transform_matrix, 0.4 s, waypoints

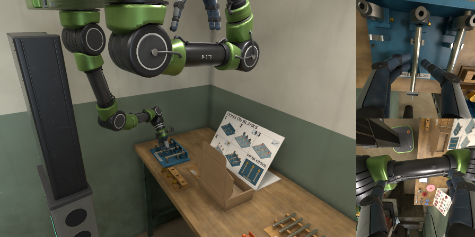R 261 -219 1630, 0 0 -100, 100 0 0, 126, tips 0 -75 146, 12 74 147, -12 74 147. L 498 309 901, 15 -2 -99, -14 -99 0, 20, tips 0 20 146, 12 -18 147, -12 -18 147. Base. Camera -189 -737 1642, 55 74 -39, 80 -60 0
right matrix: 0.000 1.000 0.001 0.261 1.000 0.000 0.000 -0.219 0.000 0.001 -1.000 1.630; gripper: 0.126; thumb: 0.000 -0.075 0.146; index: 0.012 0.074 0.147; middle: -0.012 0.074 0.147
left matrix: 0.978 -0.143 0.154 0.498 -0.141 -0.990 -0.023 0.309 0.156 0.001 -0.988 0.901; gripper: 0.020; thumb: 0.000 0.020 0.146; index: 0.012 -0.018 0.147; middle: -0.012 -0.018 0.147
base: 0.000 0.000 0.000

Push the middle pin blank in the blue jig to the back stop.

right matrix: 0.000 1.000 0.001 0.261 1.000 0.000 0.002 -0.219 0.002 0.001 -1.000 1.630
left matrix: 0.979 -0.142 0.146 0.453 -0.140 -0.990 -0.026 0.326 0.148 0.005 -0.989 0.923; thumb: 0.000 0.019 0.146; middle: -0.012 -0.018 0.146
